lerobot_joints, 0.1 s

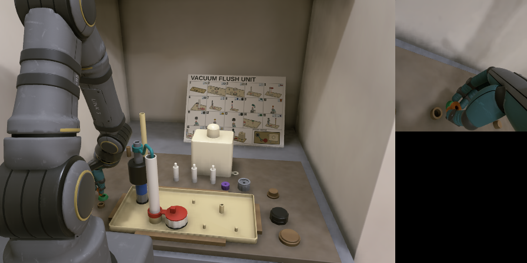R joints -7 23 -2 134 100 27 -140, 400 121 81, 0 0 -100, 61 79 1, 12, tips 13 26 104, 18 52 105, 3 51 105. Torso joints 573. Base. Camera -222 -237 541, 91 12 -40, 13 -99 0
{"j1.pos": -7.4, "j2.pos": 22.9, "j3.pos": -1.8, "j4.pos": 134.1, "j5.pos": 99.5, "j6.pos": 27.2, "j7.pos": -140.3, "grip.pos": 15, "thumb_x.pos": 13.0, "thumb_y.pos": 26.4, "thumb_z.pos": 104.2, "index_x.pos": 17.9, "index_y.pos": 51.5, "index_z.pos": 104.9, "middle_x.pos": 3.0, "middle_y.pos": 50.8, "middle_z.pos": 105.0, "t1.pos": 572.8, "forward.pos": 0.0, "left.pos": 0.0, "turn_left.pos": 0.0}

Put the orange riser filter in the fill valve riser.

{"j1.pos": -6.2, "j2.pos": 9.9, "j3.pos": -6.7, "j4.pos": 132.5, "j5.pos": 68.5, "j6.pos": 33.3, "j7.pos": -112.5, "grip.pos": 0, "thumb_x.pos": 13.0, "thumb_y.pos": 30.2, "thumb_z.pos": 103.4, "index_x.pos": 17.7, "index_y.pos": 49.5, "index_z.pos": 104.0, "middle_x.pos": 3.2, "middle_y.pos": 48.5, "middle_z.pos": 104.2, "t1.pos": 572.8, "forward.pos": 0.0, "left.pos": 0.0, "turn_left.pos": 0.0}
